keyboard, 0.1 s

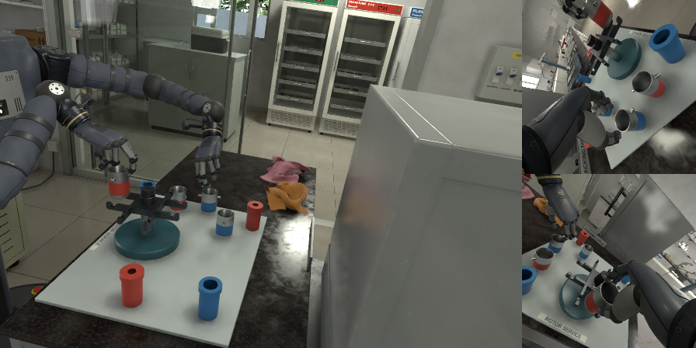R -311 391 805, 20 98 -2, 97 -20 -11, 43, tips 15 18 124, 24 75 125, 6 76 125, -10 42 56, -22 42 51. L -98 476 991, 31 95 -9, 29 0 96, 45, tips 15 -17 124, 24 -77 125, 6 -77 125, -10 -41 66, -21 -39 60. Camera 599, 5 40 92, 99 -13 0

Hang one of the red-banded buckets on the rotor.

R> f5 x15
